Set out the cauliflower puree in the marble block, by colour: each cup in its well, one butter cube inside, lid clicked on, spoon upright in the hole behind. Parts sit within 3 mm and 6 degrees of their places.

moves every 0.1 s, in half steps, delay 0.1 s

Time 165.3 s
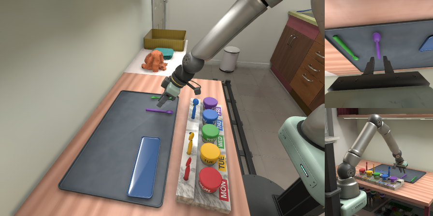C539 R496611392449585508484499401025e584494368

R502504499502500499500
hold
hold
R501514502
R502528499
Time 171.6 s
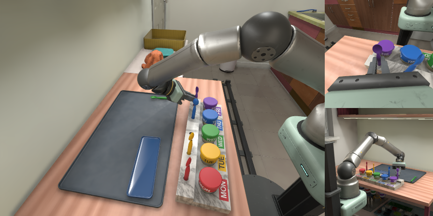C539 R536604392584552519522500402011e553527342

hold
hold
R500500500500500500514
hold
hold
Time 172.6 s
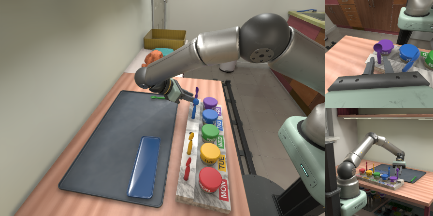C539 R532602392583552519522500402025e553527343

R439482516498508517500
R442490528498512526500
R447498537498514530500
R451506544499514532500
R455512548497514533500
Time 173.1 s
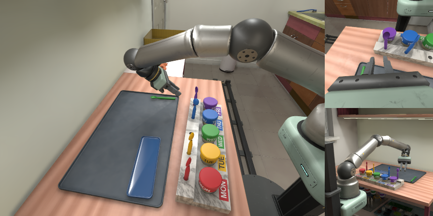C539 R516599398572569510512502401025e552532353

R457514552497514533500
R459518551497514533500
R462524547497514533500
R465530545498514530500
R470540538498512526500
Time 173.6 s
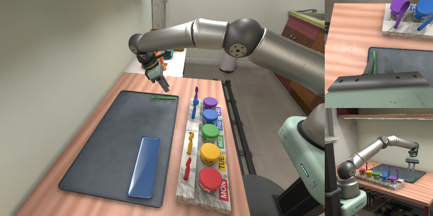C539 R505604412547588500497501400025e553534366

R480542526499508519500
R490538512500504509500
R496528505
R498512501
hold
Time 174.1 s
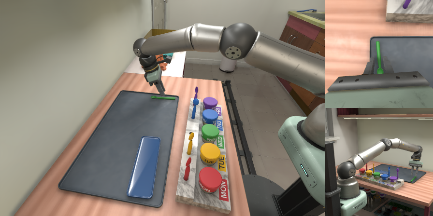C539 R501614417538593497492500400025e554538372

hold
R500514500
R500526500
R500532500
R500528500
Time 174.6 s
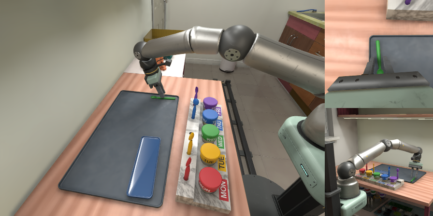C539 R501618417538593497492500400025e553539372

R498518501
R500510500
hold
hold
hold
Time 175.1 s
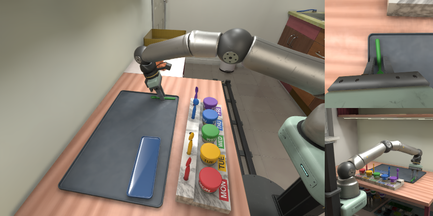C539 R501621417537593497492500400025e553541373

R500500500500500500483
hold
hold
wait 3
R501480497
R502460490498498501500
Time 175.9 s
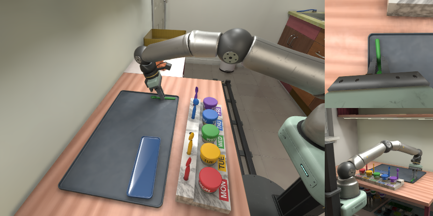C539 R501621417538593497492500400011e553540372

R504450473491490505500e511452478
R507452458482482509500
R510460454477478512500
R510470459475474513500
R507476462474474511500
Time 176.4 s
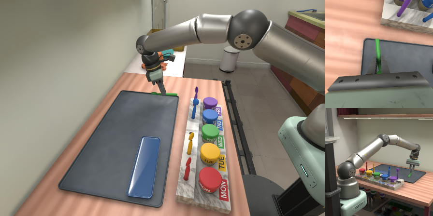C539 R503609408531594489507486401011e558525368

R507476462474474511500
R510478463474474511500
R510478463475474513500
R510478463475474513500
R510478463474474511500
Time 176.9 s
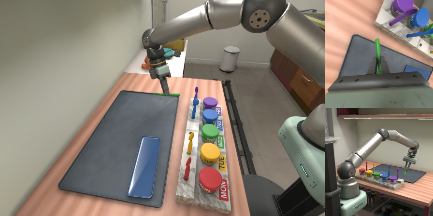C539 R505603399526593475532467411011e563517369

R511480465474474511500
R511482465474476511500
R512478462474476511500
R513480464476474510500
R514480466475474513500
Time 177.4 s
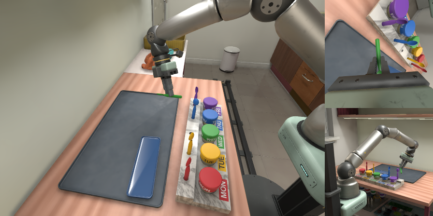C539 R508598388524588458556453432011e568512372

R515480467475474513500
R515480467474474511500
R512482467474474511500
R513482468474474511500
R515482467475474513500e505496504
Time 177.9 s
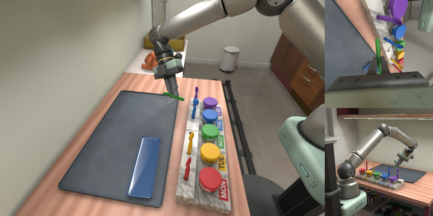C539 R512592378526578443577448464011e572509376

R515484469475476513500e504496503
R515484467474474511500
R514484470474474511500
R515486472474474511500
R516486471474474511500
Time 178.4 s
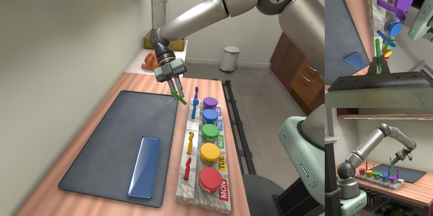C539 R516588370533568434588452494011e572509377

R514488470475474513500
R515488472475474513500
R516490474476474510500
R515494472476474510500
R515496472474476511500
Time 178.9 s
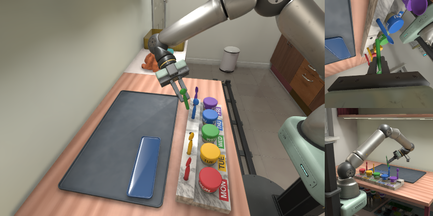C539 R520584362543555429590465527011e572510379

R514498475474476511500
R514500475474474511500
R513506473475474513500
R514514475475474513500
R512528476476476510500
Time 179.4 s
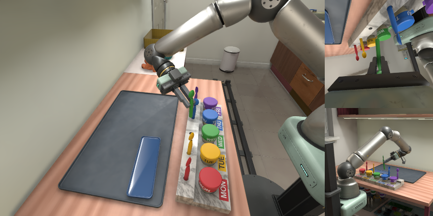C539 R525584354556543429581488557011e569516381

R511540478480480508500
R506544486489488506500
R502538495496496502500
R499522498
R500508500
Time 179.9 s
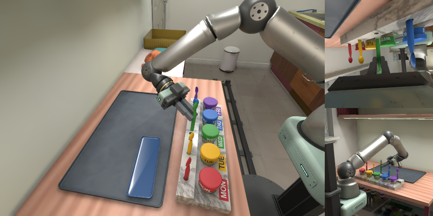C539 R527594350563537432574500568011e565523382

R500500500501500502500
R500500500
hold
R500508500
R500514500
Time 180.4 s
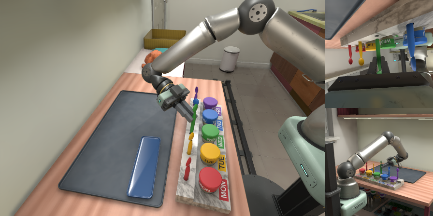C539 R526595350563538432574500568011e565523382

R500520500
R500524500
R500528500
R500526500
R500522500e493510495
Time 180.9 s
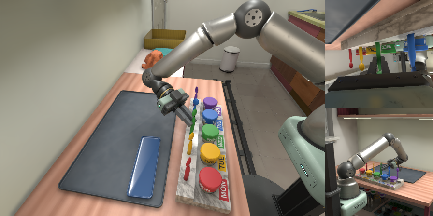C539 R527601350563538432574500568011e563526383

R500516500
R500512500
R501506502
hold
hold
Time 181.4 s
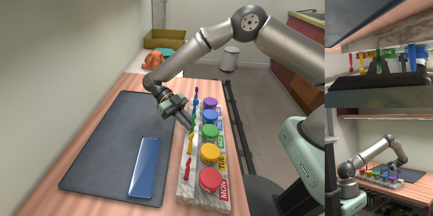C539 R527605350563538432574500568011e562528382

R500500500500500500514
hold
hold
hold
R494498505
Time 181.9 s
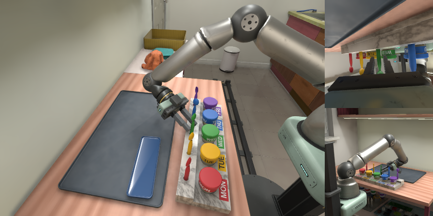C539 R527605350563538432574500568025e562528382

R486492516
R477484526
R473476530502500504500
R473462530508500507500
R476444526516500514500
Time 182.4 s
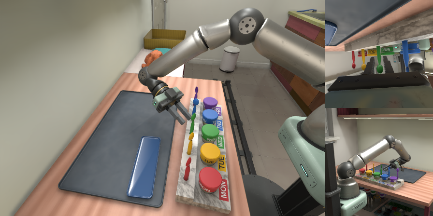C539 R521600356562540432574500568025e561530383

R479432520519500519500
R484432517518498518500
R489442513514500513500
R492458506509500509500
R497476504
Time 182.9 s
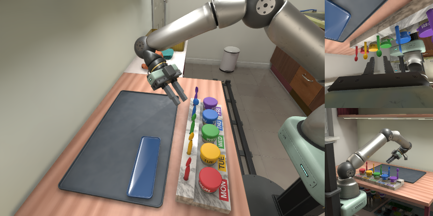C539 R516583361554559440574501568025e568516380

R498490501
hold
hold
hold
hold
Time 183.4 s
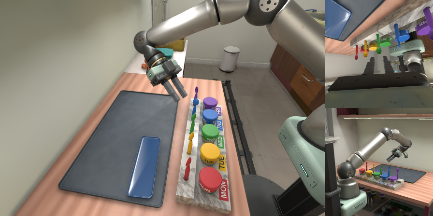C539 R516581361555559441573500568025e568516379

hold
hold
hold
hold
hold
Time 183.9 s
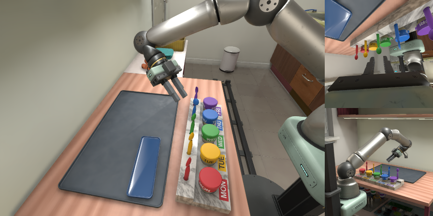C539 R516581361555559441573500568025e568516379

done
